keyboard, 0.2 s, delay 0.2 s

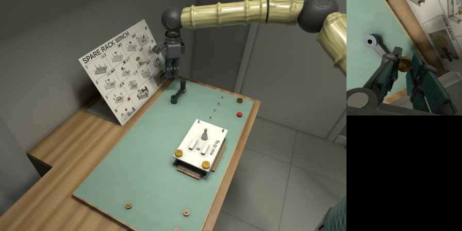R 6 579 886, 0 100 1, -19 -1 98, 20. Camera 701, 1 69 72, 100 -2 0

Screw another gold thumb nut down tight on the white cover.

> d11 f3 s28 q17 x8
